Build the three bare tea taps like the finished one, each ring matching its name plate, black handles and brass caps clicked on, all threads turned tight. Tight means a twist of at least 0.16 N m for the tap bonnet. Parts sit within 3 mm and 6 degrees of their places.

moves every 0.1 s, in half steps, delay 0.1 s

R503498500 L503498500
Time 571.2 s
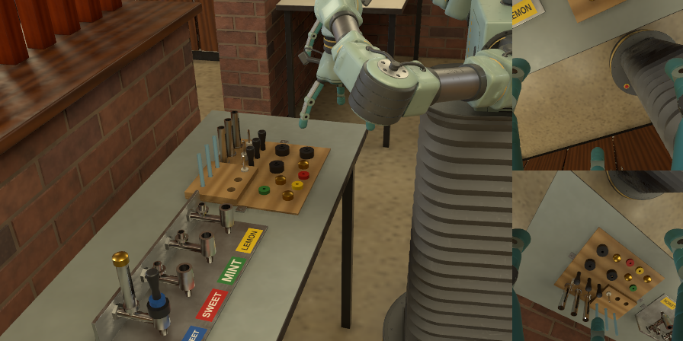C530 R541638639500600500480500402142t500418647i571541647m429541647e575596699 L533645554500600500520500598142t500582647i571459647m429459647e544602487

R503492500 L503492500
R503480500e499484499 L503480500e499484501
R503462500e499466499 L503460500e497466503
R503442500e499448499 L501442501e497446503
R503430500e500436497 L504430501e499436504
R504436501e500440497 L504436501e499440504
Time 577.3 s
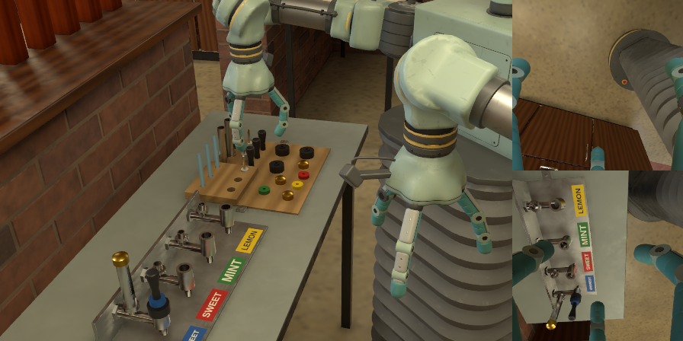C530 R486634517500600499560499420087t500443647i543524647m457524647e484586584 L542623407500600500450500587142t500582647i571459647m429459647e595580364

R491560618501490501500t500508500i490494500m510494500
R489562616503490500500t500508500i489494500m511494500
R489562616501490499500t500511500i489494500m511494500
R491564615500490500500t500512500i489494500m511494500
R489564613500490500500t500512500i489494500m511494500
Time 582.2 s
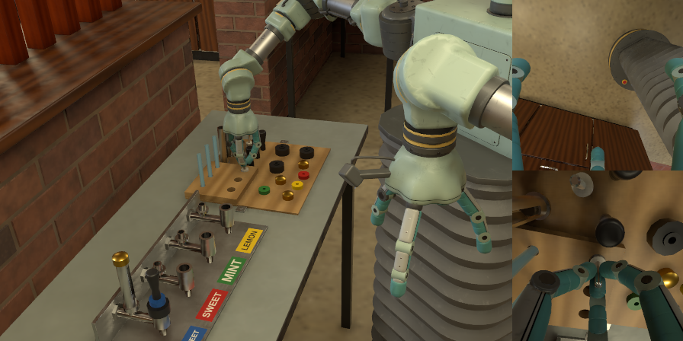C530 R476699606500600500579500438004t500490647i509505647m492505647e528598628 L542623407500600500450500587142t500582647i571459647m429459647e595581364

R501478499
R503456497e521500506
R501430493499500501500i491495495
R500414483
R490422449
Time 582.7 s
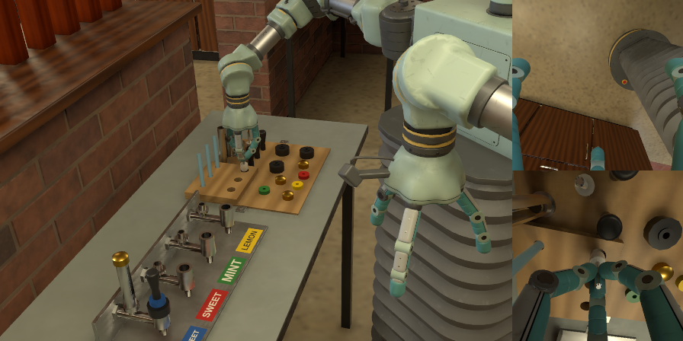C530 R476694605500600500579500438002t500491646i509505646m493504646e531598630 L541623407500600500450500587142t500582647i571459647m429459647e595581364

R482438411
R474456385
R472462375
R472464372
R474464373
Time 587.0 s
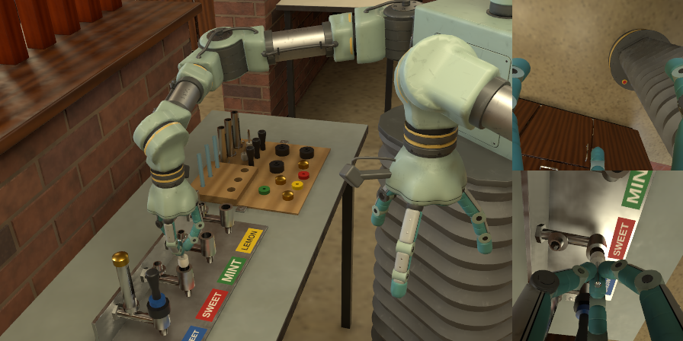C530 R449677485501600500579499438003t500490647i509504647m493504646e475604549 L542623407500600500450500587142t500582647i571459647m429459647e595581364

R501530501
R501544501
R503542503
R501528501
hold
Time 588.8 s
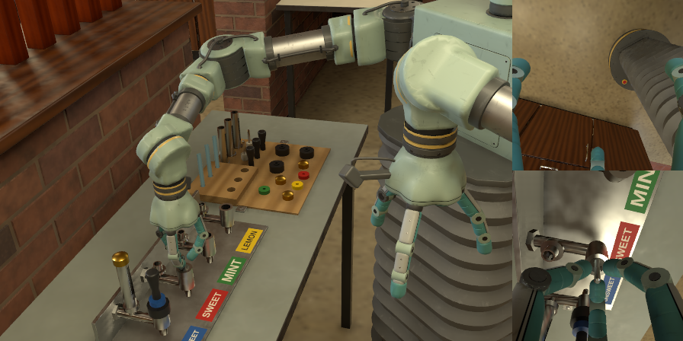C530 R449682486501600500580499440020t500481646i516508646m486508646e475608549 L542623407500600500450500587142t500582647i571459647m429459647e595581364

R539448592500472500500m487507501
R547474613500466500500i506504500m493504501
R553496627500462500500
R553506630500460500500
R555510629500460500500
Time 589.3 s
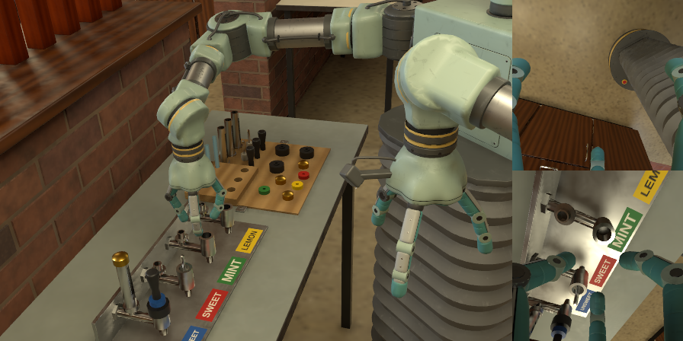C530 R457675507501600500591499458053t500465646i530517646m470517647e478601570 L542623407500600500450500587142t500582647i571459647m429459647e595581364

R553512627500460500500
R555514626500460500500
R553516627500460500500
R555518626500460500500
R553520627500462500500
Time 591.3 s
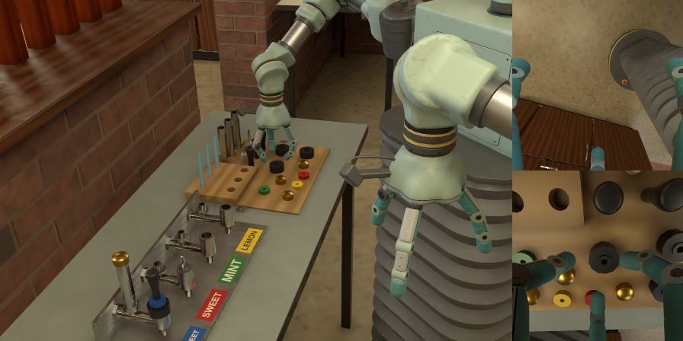C530 R497698610500600500578500562054t500465646i530517646m470517647e546594634 L542623407500600500450500587142t500582647i571459647m429459647e595581364

hold
R503500500
hold
hold
hold
hold
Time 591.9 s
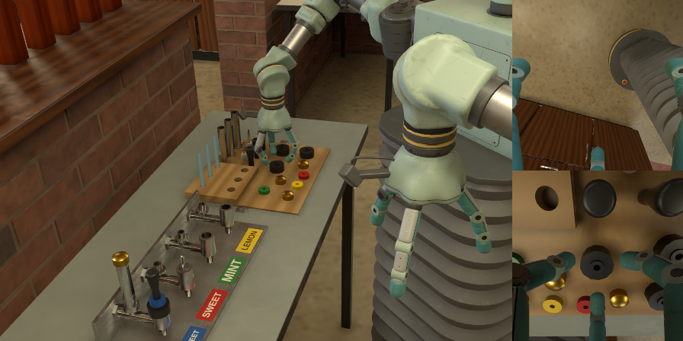C530 R497701611500600500577500564054t500465646i530517646m470517647e545595634 L542623407500600500450500587142t500582647i571459647m429459647e595581365

R503498497
hold
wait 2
R503508497
R503520497
R503534497
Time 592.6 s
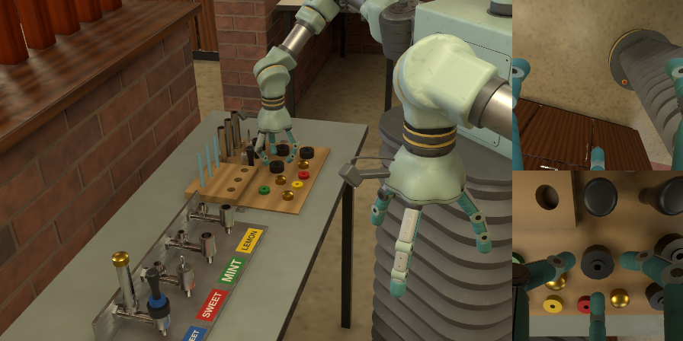C530 R498701611500600500577500564054t500465646i530517646m470517647e545595634 L542623407500600500450500587142t500582647i571459647m429459647e595581365

R503536500
R503526500
hold
hold
R504498498
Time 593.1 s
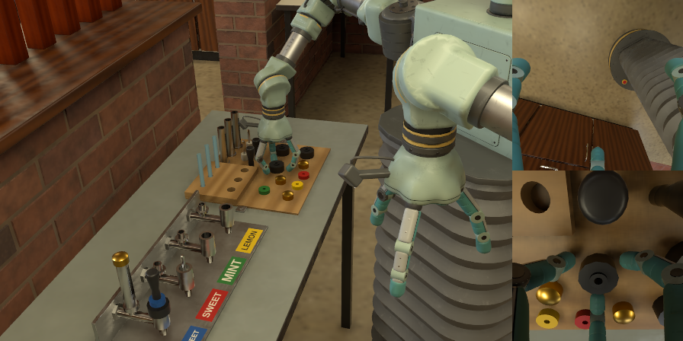C530 R498707610500600500577500564054t500465646i530517646m470517647e540597633 L541623407500600500450500587142t500582647i571459647m429459647e595581365

hold
hold
Rt500504500i497498500m504498500
Ri496498500m505497500
Rt500504500i496498500
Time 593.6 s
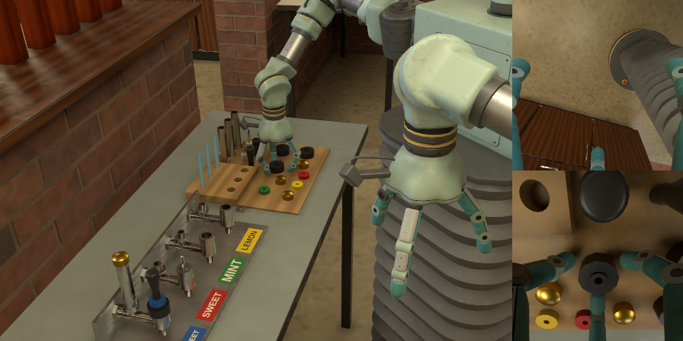C530 R498708610500600500577500564053t500466646i530517646m470517647e540597633 L542623407500600500450500587142t500582647i571459647m429459647e595581365

Rt500504500i496498500m505497500
Rt500504500i496498500m505497500
Rt500504500i496498500m505497500
Rt500504500i496498500m505497500
Rt500504499i494497498m506496497
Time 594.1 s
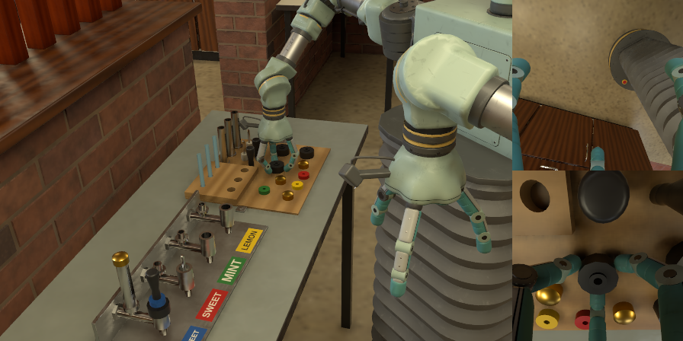C530 R498708610500600500577500564039t500472646i525514647m477513647e540597633 L542623407500600500450500587142t500582647i571459647m429459647e595581365

Rt500514494i482489491m519489490
Rt500523489i471483482m529483481
R501494499t500526487i468482480m532482479
R500480494500498500500m531482479
R495464482500496500500m530482480
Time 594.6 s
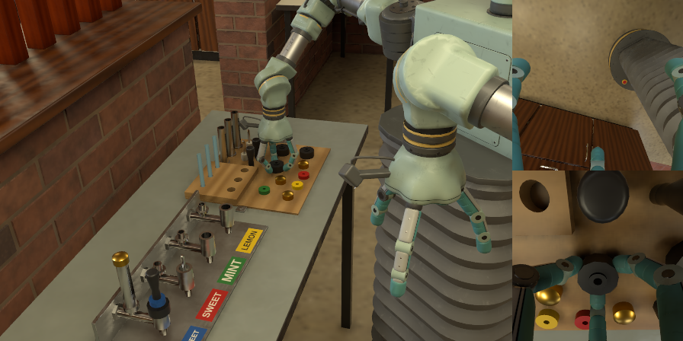C530 R498708610500600500577500564035t500474646i523513646m480512646e540597633 L542623407500600500450500587142t500582647i571459647m429459647e595581365

R485450458500490500500t500524488
R475444430500484500500
R463444405500476500500
R457446388500474500500
R454448382500472500500
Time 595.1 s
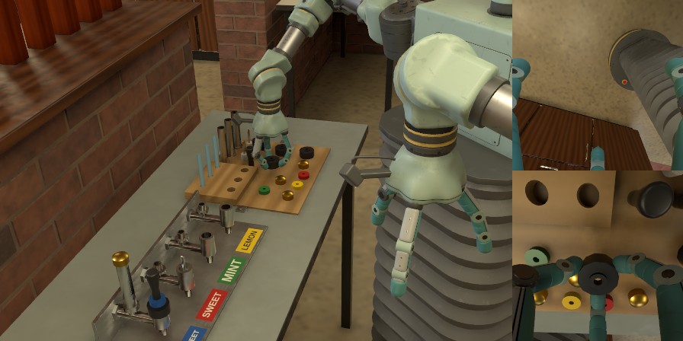C530 R494699600500600500571500570034t500475646i523513646m480512646e539595633 L542623407500600500450500587142t500582647i571459647m429459647e595581365

R454450380500472500500
R454450380500470500500
R454452380500470500500
R454454380500470500500
R454454380500472500500
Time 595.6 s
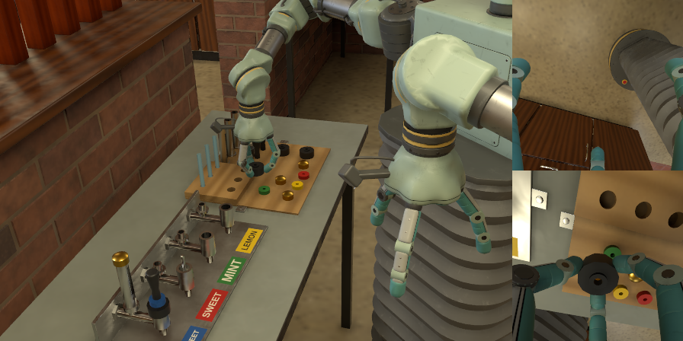C530 R484688575500600500555500584034t500475646i523513646m480512646e522598626 L541623407500600500450500587142t500582647i571459647m429459647e595581365

R454456377499470501500e397510428
R454456377499470501500
R454462377499470501500
R453468378500470500500
R453474375500470500500
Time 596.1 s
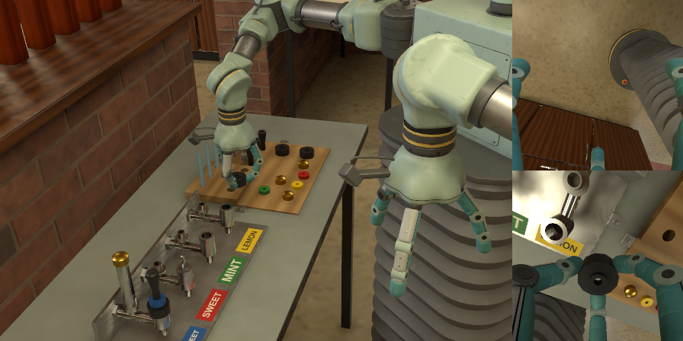C530 R474680549500600500535500594034t500475646i523513646m480512646e502600610 L541623407500600500450500587142t500582647i571459647m429459647e595581364

R451478374500470500500
R453478373500470503500
R451480374500470503500
R453482373499470501500e437488374
R451484374500470500500e445486371
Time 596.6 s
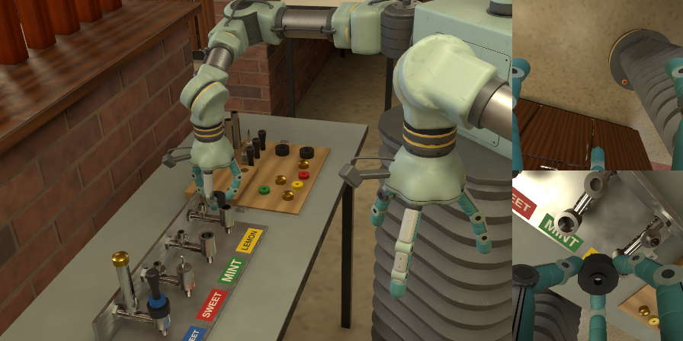C530 R463675522500600500514500599034t500475646i523513646m480512646e485600587 L541623407500600500450500587142t500582647i571459647m429459647e595581364

R451484374500470500500i468484480m529481480e454488368
R451484377499470501500
R457486385499472501500
R463492399499476501500
R474504429499482501500
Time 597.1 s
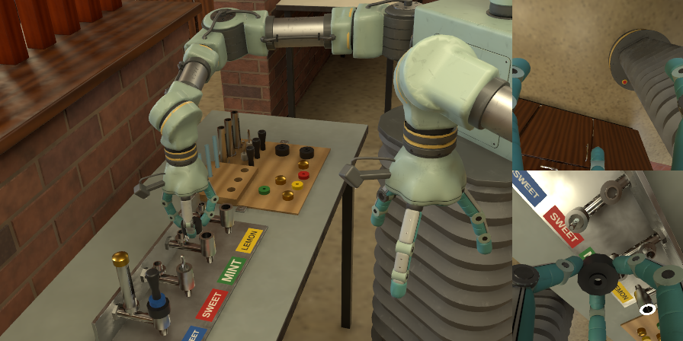C530 R453673495500600500492500600034t500475646i522513645m479512646e476598560 L542623407500600500450500587142t500582647i571459647m429459647e595581365

R486518459
R494518486
hold
hold
hold
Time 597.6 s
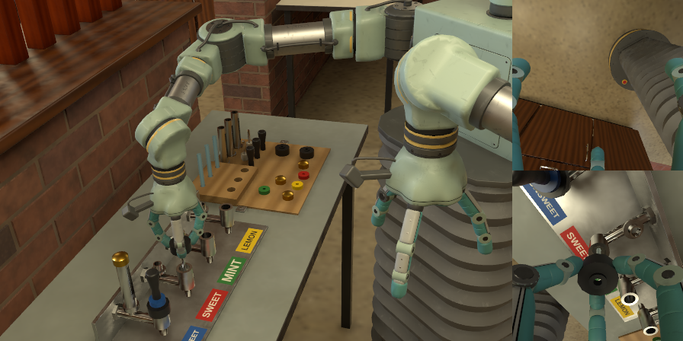C530 R449675485500600500484500599034t500475646i522513645m479512646e475600550 L542623407500600500450500587142t500582647i571459647m429459647e595581364

hold
hold
Ri470483481m530482480
R503498503
hold
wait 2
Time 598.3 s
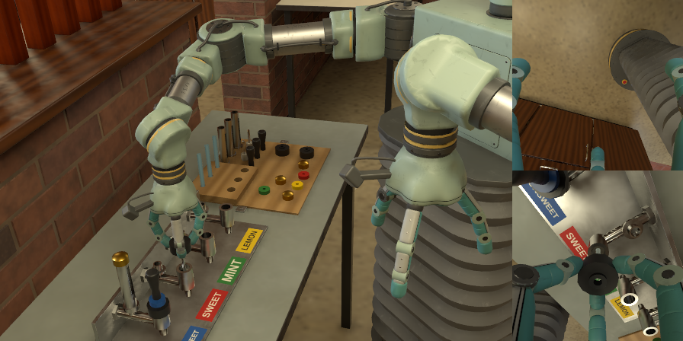C530 R449675485500600499484501599034t500475646i522513645m479512646e475600550 L542623407500600500450500587142t500582647i571459647m429459647e595581364

R501498501
R501502501
R501510501
R504518501
R504520501
R503520503
R501534501
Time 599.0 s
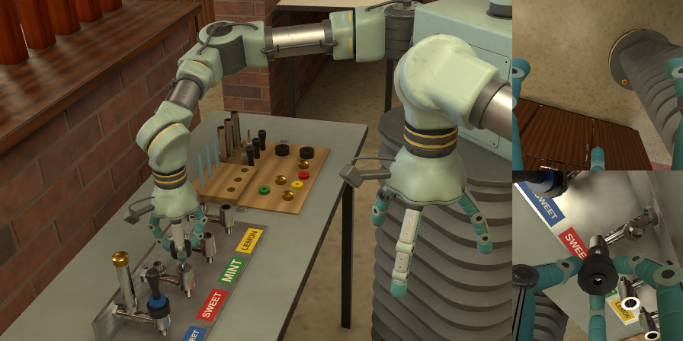C530 R449678485500600499484501599034t500475646i522513645m479512646e475601550 L542623407500600500450500587142t500582647i571459647m429459647e595581365

R501548501
R501546501
R501530501501496501500
R501512499501484501500
R503504500500468500500
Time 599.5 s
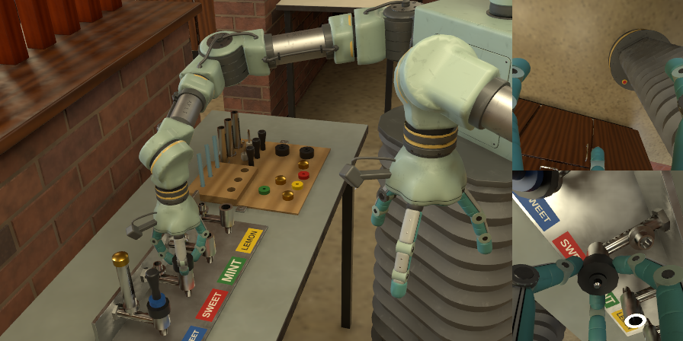C530 R449687485500600500484500599034t500475646i522513645m479512646e475606548 L542623407500600500450500587142t500582647i571459647m429459647e595581365

R506500500500458500500
R506502503500454500500
R504504504500452500500
R503504506500452500500
R500504506500452500500t500525487i470482481m530483480
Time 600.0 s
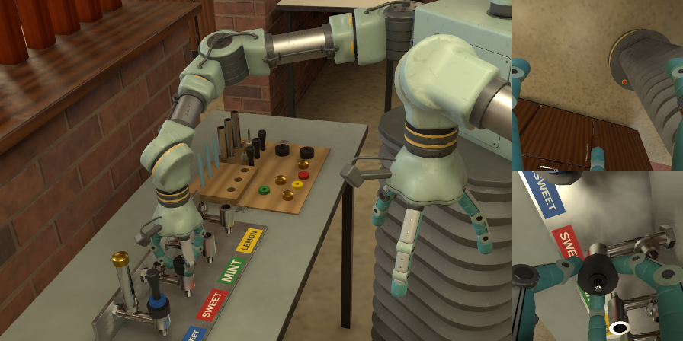C530 R449687485500600500457500590034t500475646i522513645m479512646e475606548 L542623407500600500450500587142t500582647i571459647m429459647e595581365

R499502504500454500500
R497500500500454500500
R499500499500456500500
R501500499500468500500
R503500500
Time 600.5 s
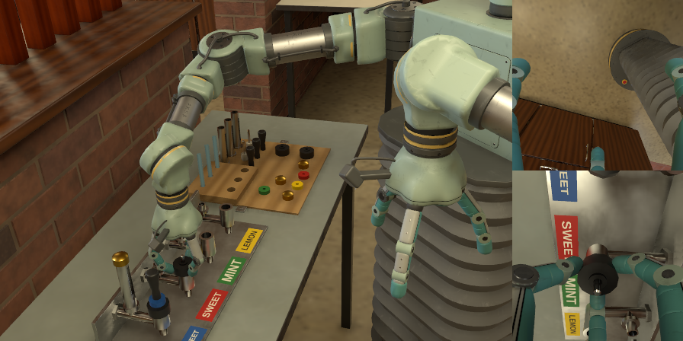C530 R449689485500600500429500570034t500475646i522513645m479512646e475605547 L542623407500600500450500587142t500582647i571459647m429459647e595581365

R504500501
hold
hold
hold
R501498501500546500500
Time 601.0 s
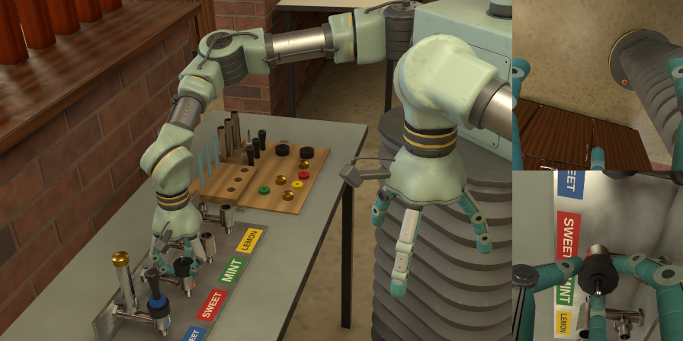C530 R449689485500600500424500565034t500475645i523513645m479512646e475605547 L542623407500600500450500587142t500582647i571459647m429459647e595581365

R503498500500592500500
R503498500500628500500
R501498501500636500500
R501498501500638500500
R501498501501640501500
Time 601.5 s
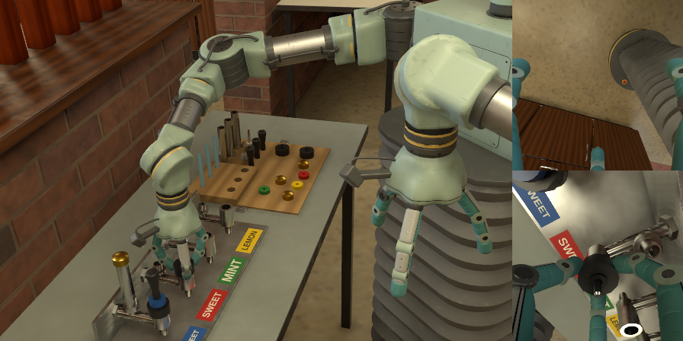C530 R449689485501600500484500599034t500475645i523513645m480513646e475607547 L542623407500600500450500587142t500582647i571459647m429459647e595581365

R501498501501640501500
R501498501501640501500
R501498501500640500500i469484481m529481481
R500498503500640500500
R500498503500640500500
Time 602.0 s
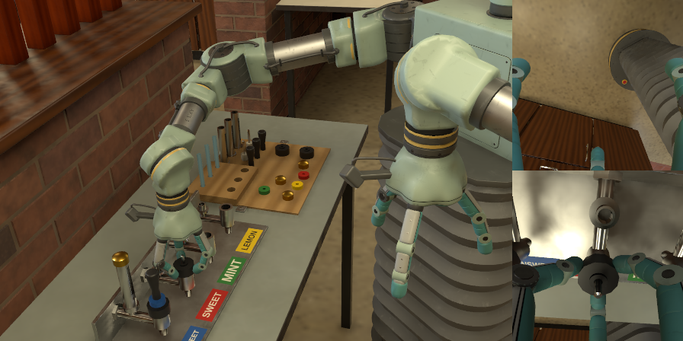C530 R449689485500600500576500565034t500475645i523513645m479512646e476611548 L542623407500600500450500587142t500582647i571459647m429459647e595581364

R500498503500640500500
R501498501500640500500e508534497
R503498503500640500500
R503498503500640500500
R503498503500640500500
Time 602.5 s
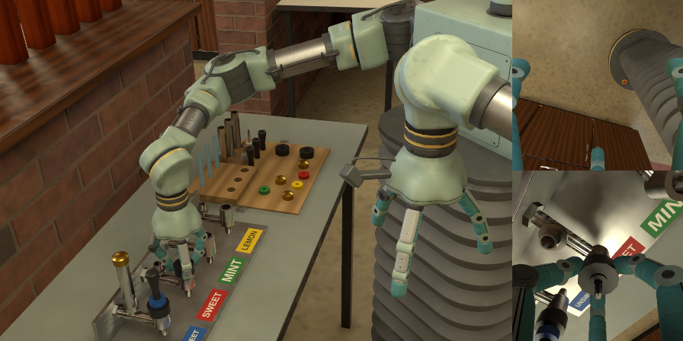C530 R449689485500600500595500468034t500475645i522513645m479512646e477617549 L542623407500600500450500587142t500582647i571459647m429459647e595581364

R503498503500640500500
R503498503500640500500
R503498503500640500500
R503498503500640500500
R503498503500640500500
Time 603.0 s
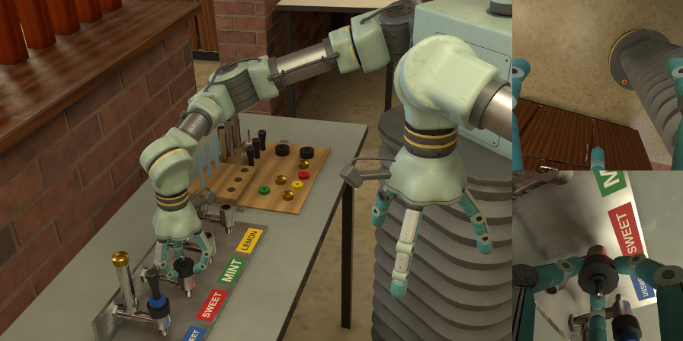C530 R449689485500600500522500402034t500475645i522514645m479512646e479623550 L542623407500600500450500587142t500582647i571459647m429459647e595581364

R503498503500632500500
R503498503500594500500
R503498503500550500500t500524488i470482481m531482480
hold
hold
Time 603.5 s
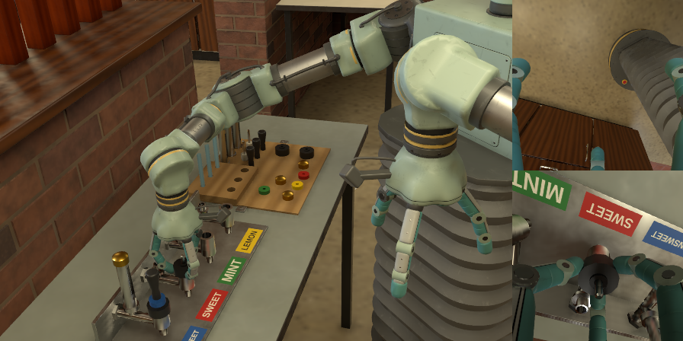C530 R449689485500600500452500412034t500475645i522513645m479513646e480628549 L542623407500600500450500587142t500582647i571459647m429459647e595581364

hold
R504496501500496500500t500518491i476487487m524485486
R504496501500494500500t500506498i491495497m509495497
R503496503500492500500t500499500i501500500m499500500
R501496501500484500500t500498500i502501500m499501500
R501496501500450500500t500497500i503501500m498501500
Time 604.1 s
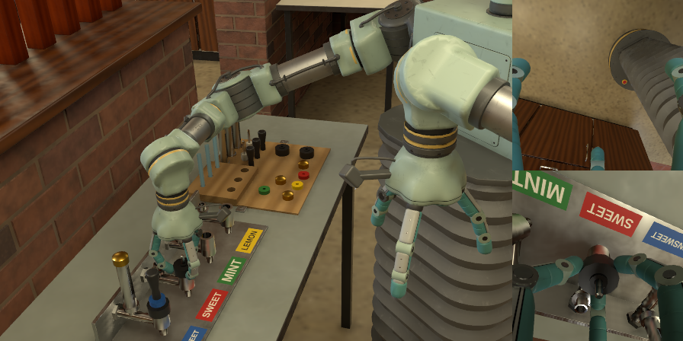C530 R449689486500600500454500411038t500474646i524515646m477514647e480628549 L542623407500600500450500587142t500582647i571459647m429459647e595581364

R503496500500412500500t500496500i503501500m498502500
R503496500500382500500t500494500i505501500m494504499
R503496500500372500500t500496501m494504500
R501498501500368500500i502501501m496502500
R501496501500368500500t500499501
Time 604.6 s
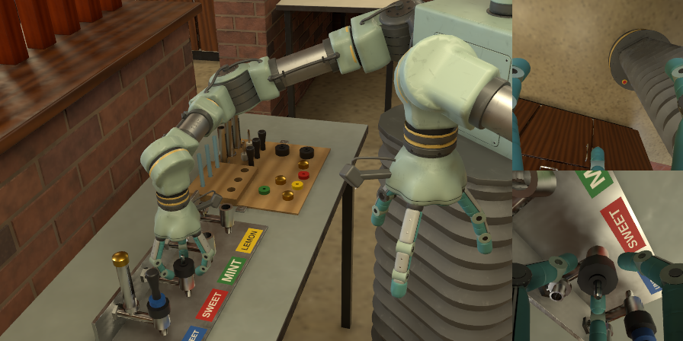C530 R449689485500600500522500402050t500467646i529516646m471517646e479624549 L542623407500600500450500587142t500582647i571459647m429459647e595581364

R501496501500368500500
R501496501500368500500
R501498501500368500500
R501498501500368500500
R501496501500368500500
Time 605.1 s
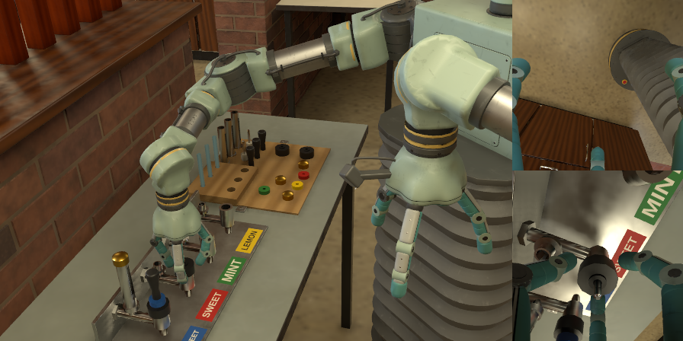C530 R449689485500600500593500463051t500467647i529517647m471517647e477618549 L542623407500600500450500587142t500582647i571459647m429459647e595581364

R503496503500368500500
R504496501500368500500
R504498501500370500500
R503498500500370500500
R501498501500368500500
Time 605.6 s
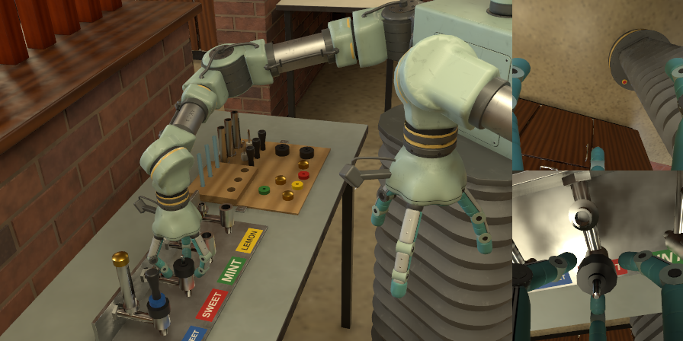C530 R449689485500600500583500555051t500467647i529517647m471517647e476613549 L542623407500600500450500587142t500582647i571459647m429459647e595581364

R501496501500368500500
R501496501500368500500
R501496501500368500500
R503496503500368500500
R501496501500368500500
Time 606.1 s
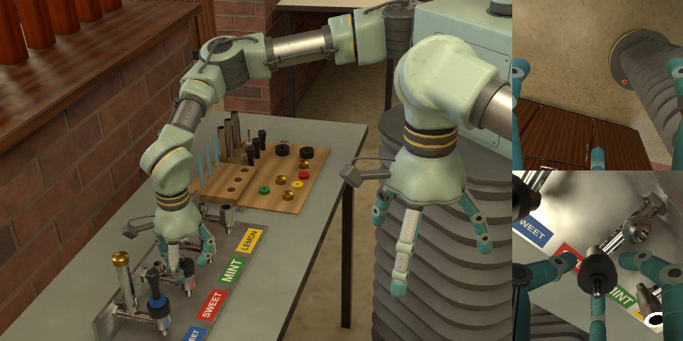C530 R449689485500600500501500600051t500467647i529517647m471517647e475608548 L542623407500600500450500587142t500582647i571459647m429459647e595581364

R501498501500368500500
R503498500500368500500
R503498503500368500500
R503496503500368500500
R501496501500376500500
